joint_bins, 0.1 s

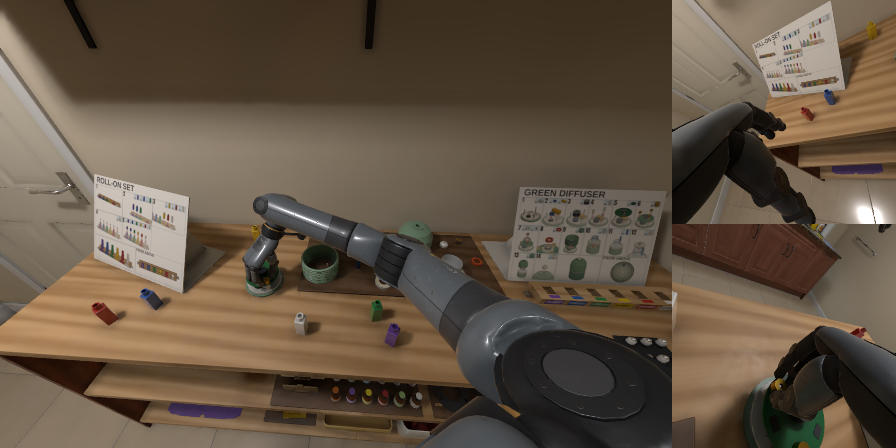R joints 60 26 -47 62 94 -82 -72, 614 -35 62, -1 0 -100, -33 94 0, 12, tips 16 32 124, 25 63 125, 6 58 125, -13 40 66. L joints -6 57 37 135 66 -99 20, 427 428 292, -1 1 -100, -100 0 1, 96, tips 17 13 122, 29 -106 123, 6 -107 125, -18 -107 121. Torso joints 705. Base. Head -25 38. Camera 128 -36 612, 71 -34 -62, -43 -90 0

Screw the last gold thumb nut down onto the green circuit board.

128 128 128 128 128 128 128 0 128 132 127 128 127 128 128 126 128 128 128 126 128 128 128 128 128 128 128 255 128 128 128 128 128 128 128 128 128 128 128 128 128 128 128 128 128 128
